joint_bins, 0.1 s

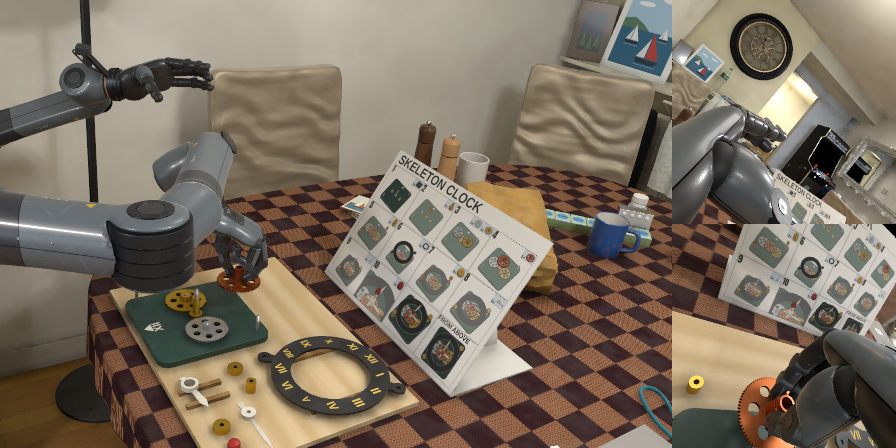R joints 73 70 -67 110 -124 85 -89, 557 -184 99, 2 3 -100, 84 -54 0, 12, tips 17 31 123, 25 60 125, 6 59 125, -13 42 57. L joints 23 53 -11 109 -77 18 -143, 581 99 358, 20 -98 -3, -94 -19 -30, 96, tips 17 13 122, 29 -106 123, 6 -107 125, -18 -107 121. Torso joints 526. Base. Camera -12 -1092 736, 59 68 -44, 79 -61 11

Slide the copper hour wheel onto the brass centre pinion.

129 136 131 142 132 134 135 0 128 128 128 128 128 128 128 128 128 128 128 128 128 128 128 128 128 128 128 255 128 128 128 128 128 128 128 128 128 128 128 128 128 128 128 128
